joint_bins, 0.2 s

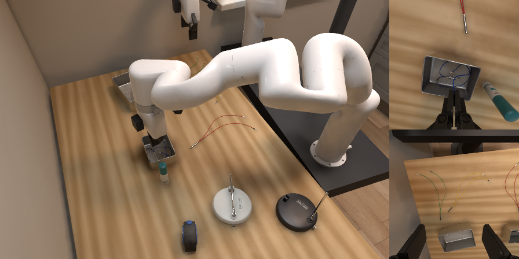R joints 57 -20 -30 124 -10 74 -149, 425 -184 248, 0 0 -100, 0 100 0, 89. L joints -19 41 46 85 -31 67 -132, 658 184 106, 0 0 -100, -28 96 0, 2. Camera 722 800 817, -21 -64 -74, -95 31 0

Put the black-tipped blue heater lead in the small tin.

128 128 128 128 128 128 128 255 133 132 126 128 125 124 133 0
